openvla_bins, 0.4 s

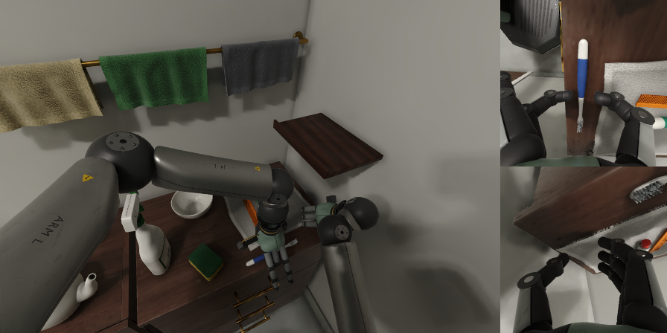R 225 176 709, -16 27 95, -99 -3 -16, 45, tips 0 -32 145, 23 30 147, 0 30 146, -23 30 147. L 52 268 645, -1 74 68, -39 -62 67, 29, tips 0 24 129, 23 -102 129, 0 -23 131, -23 -103 129. Base. Head -8 42. Camera 658, 0 -74 -67

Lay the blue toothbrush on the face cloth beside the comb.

128 128 128 128 128 128 90 128 128 128 128 128 128 128 128 128 128 128 128 128 131 130 128 128 128 58 128 128 128 128 128 128 128 128 128 128 128 128 128 128 128 128 128
